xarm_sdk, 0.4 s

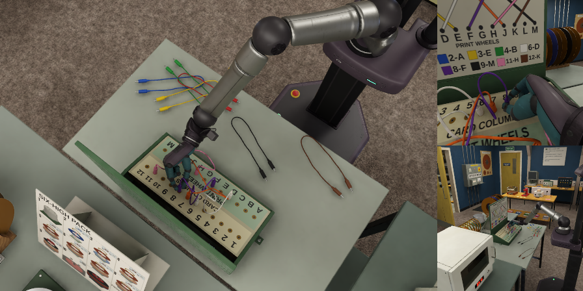R 756 -209 932, 61 53 -59, 78 -50 37, 0, tips 19 36 124, 16 57 126, 7 45 62, -10 43 56, -22 42 51. Base. Camera 910 75 2192, -25 -20 -95, -61 80 -1
arm.set_servo_cartesian([755.6, -208.5, 931.9, 148.0, -46.2, 81.5])
arm.set_gripper_position(1)
arm.move_thumb(19.0, 36.3, 123.7)
arm.move_index(16.0, 57.5, 125.5)
arm.move_middle(6.5, 45.3, 62.5)
arm.move_ring(-10.1, 43.4, 55.6)
arm.move_little(-21.9, 41.7, 50.5)
base.move(0.0, 0.0, 0.0)

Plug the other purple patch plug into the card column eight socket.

arm.set_servo_cartesian([756.8, -205.8, 917.6, 145.4, -45.2, 82.7])
arm.move_thumb(17.8, 57.7, 115.0)
arm.move_index(20.1, 34.6, 115.7)
arm.move_middle(6.5, 45.4, 62.5)
arm.move_ring(-10.2, 43.6, 55.4)
arm.move_little(-21.5, 41.7, 50.5)
base.move(0.0, -0.1, 0.0)
